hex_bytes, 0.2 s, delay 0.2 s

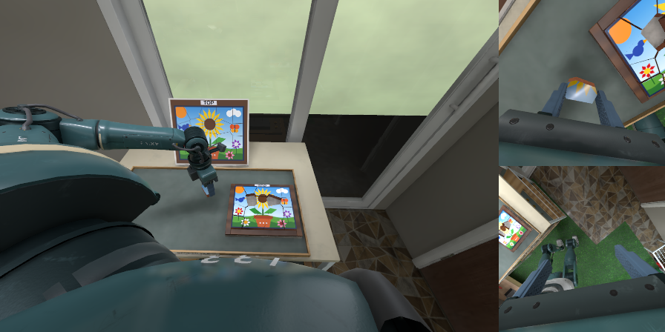R 444 88 34, 0 100 0, 85 0 -53, 110. L -148 512 390, 0 100 0, 57 0 -83, 50. Base. Head 32 46. Camera 1369, 0 72 69, 100 0 0

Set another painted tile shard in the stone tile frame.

8008008008008008000009F99568198097EE97BA1E800800800800800
